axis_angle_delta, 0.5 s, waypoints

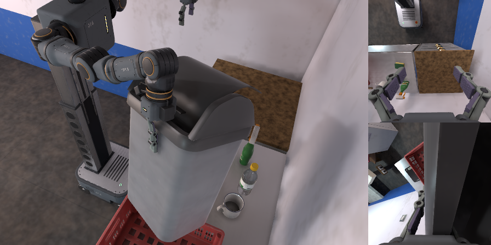R 648 -457 570, 7 -28 -96, 51 84 -21, 6. L 405 334 497, 0 0 -100, 0 100 0, 106. Camera 860 -841 1161, -22 62 -75, 92 39 5

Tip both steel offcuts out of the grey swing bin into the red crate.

right position: -1.0 -7.8 3.4; rotation: -1.00 0.06 0.01 20.0; gripper: 0.0
left position: -0.2 0.2 0.0; rotation: -0.89 -0.45 0.09 0.2
